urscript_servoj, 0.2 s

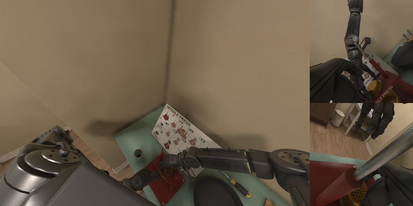R joints 71 19 -126 99 83 -18 -31, 311 32 116, 0 1 -100, -30 95 1, 69, tips 13 -2 104, 20 80 105, 5 80 105, -8 34 54, -19 34 48. L joints 23 59 -114 130 -77 -57 104, 209 88 180, 41 -34 -85, -66 54 -53, 69, tips 12 1 104, 20 -80 105, 5 -80 105, -8 -34 55, -18 -33 50. Torso joints 926. Base. Camera 127 35 800, 65 29 -70, 41 -91 0
servoj([1.2378, 0.3392, -2.1917, 1.7272, 1.4432, -0.3228, -0.5497]) # right
rq_move(36) # right
set_thumb([0.013, -0.002, 0.104]) # right
set_index([0.020, 0.080, 0.105]) # right
set_middle([0.005, 0.080, 0.105]) # right
set_ring([-0.008, 0.034, 0.054]) # right
set_little([-0.019, 0.034, 0.048]) # right
servoj([0.4056, 1.0384, -1.9958, 2.2621, -1.3389, -0.9956, 1.8106]) # left
rq_move(37) # left
set_thumb([0.012, 0.001, 0.104]) # left
set_index([0.020, -0.080, 0.105]) # left
set_middle([0.005, -0.080, 0.105]) # left
set_ring([-0.008, -0.034, 0.055]) # left
set_little([-0.018, -0.033, 0.050]) # left
set_torso([0.926])
set_base([0.000, 0.000, 0.0000])

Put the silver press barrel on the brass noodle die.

servoj([1.2570, 0.3497, -2.1862, 1.7594, 1.4206, -0.3349, -0.5147]) # right
set_ring([-0.008, 0.034, 0.055]) # right
set_little([-0.017, 0.033, 0.050]) # right
servoj([0.4176, 1.0565, -1.9887, 2.2601, -1.3224, -0.9864, 1.8109]) # left
rq_move(39) # left
set_ring([-0.009, -0.034, 0.055]) # left
set_little([-0.017, -0.033, 0.050]) # left
set_base([0.000, 0.000, -0.0001])
